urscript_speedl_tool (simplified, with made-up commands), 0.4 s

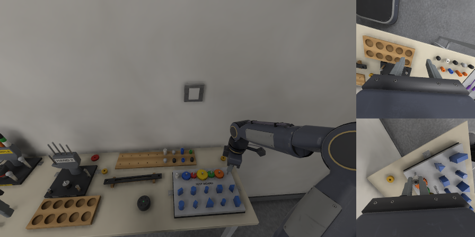R 235 574 395, 0 100 0, -32 0 -95, 16. L -560 506 176, 0 100 0, -97 0 -24, 57. Base. Camera 658, 0 60 80, 100 0 0

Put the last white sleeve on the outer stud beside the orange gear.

right: speedl(in_tool([0.001, 0.006, 0.023, 0.11, -0.01, 0.00]), a=5)
right: rq_move(254)
left: speedl(in_tool([0.000, 0.000, 0.000, 0.00, 0.00, 0.00]), a=5)
left: rq_move(123)
set_base([0.000, 0.000, 0.000])
